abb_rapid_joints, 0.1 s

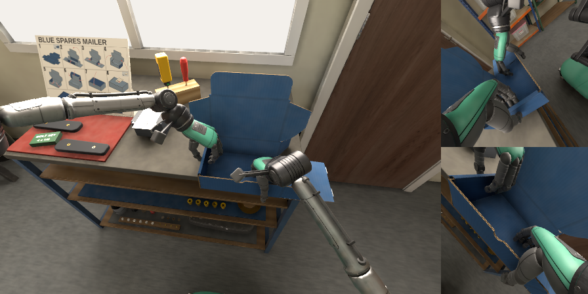R joints 18 14 -33 109 7 -81 22, 459 -54 781, -8 -3 -100, 96 25 -9, 78, tips 15 2 125, 21 92 125, 4 98 124, -12 89 122, -27 91 109. L joints 90 43 -105 83 122 -50 -67, 509 120 822, 0 3 -100, 0 100 3, 18, tips 15 -30 123, 21 -62 124, 4 -63 123, -12 -65 121, -28 -65 109. Torso joints 254. Base. Head 8 41. Camera 131 12 1306, 67 10 -74, 14 -99 -2
T_ROB_R: MoveAbsJ [18.2,14.4,-33.3,109.3,6.6,-81.2,22.4], vmax, fine, tool0;
T_ROB_R: g_MoveTo 77.9;
T_ROB_R: Set_thumb [15.4,2.0,124.5];
T_ROB_R: Set_index [20.9,92.1,125.1];
T_ROB_R: Set_middle [3.6,97.6,124.3];
T_ROB_R: Set_ring [-12.3,89.1,121.7];
T_ROB_R: Set_little [-27.4,90.6,108.6];
T_ROB_L: MoveAbsJ [89.6,42.6,-105.5,82.7,121.7,-49.9,-66.9], vmax, fine, tool0;
T_ROB_L: g_MoveTo 17.5;
T_ROB_L: Set_thumb [15.2,-29.9,122.7];
T_ROB_L: Set_index [20.5,-62.3,124.1];
T_ROB_L: Set_middle [4.4,-62.6,123.2];
T_ROB_L: Set_ring [-12.5,-64.7,120.8];
T_ROB_L: Set_little [-28.1,-65.1,109.0];
Set_torso [253.9];
Set_base [0.0,0.0,0.0];
Set_head [8.0,41.3];

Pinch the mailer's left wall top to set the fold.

T_ROB_R: MoveAbsJ [18.6,14.1,-33.3,107.6,7.4,-81.9,22.0], vmax, fine, tool0;
T_ROB_R: g_MoveTo 75.9;
T_ROB_R: Set_thumb [15.3,2.4,124.6];
T_ROB_R: Set_index [21.0,90.8,125.5];
T_ROB_R: Set_middle [4.1,94.9,125.5];
T_ROB_R: Set_ring [-12.3,88.9,121.7];
T_ROB_L: MoveAbsJ [94.1,44.0,-106.2,85.0,122.9,-52.2,-64.8], vmax, fine, tool0;
T_ROB_L: g_MoveTo 24.8;
T_ROB_L: Set_thumb [15.2,-25.8,124.1];
T_ROB_L: Set_index [20.5,-66.3,125.0];
T_ROB_L: Set_middle [4.4,-66.1,124.7];
T_ROB_L: Set_ring [-12.5,-67.0,121.3];
T_ROB_L: Set_little [-28.1,-70.0,108.9];
Set_torso [252.8];
Set_base [-0.1,0.0,0.0];
Set_head [7.9,41.1];
